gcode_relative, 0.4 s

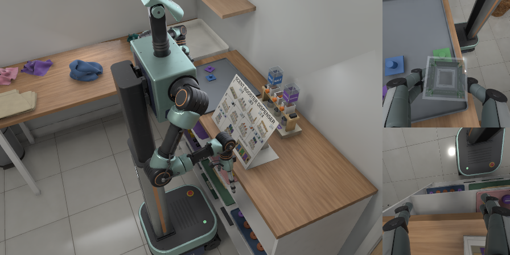R 206 -279 40, 0 -11 -99, 9 99 -11, 126, tips 0 -75 146, 12 74 147, -12 74 147. L 347 574 93, -10 -50 -86, -97 23 -1, 50, tips 0 33 145, 12 -34 146, -12 -34 146. Base. Camera -251 -1088 1315, 24 66 -71, 92 -40 -6

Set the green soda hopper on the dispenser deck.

T1 G91 G1 X0.0 Y0.0 Z0.0 A-0.1 B0.0 C0.0 S126.1
T2 G91 G1 X23.7 Y31.1 Z53.5 A2.6 B-2.9 C1.5 S35.1
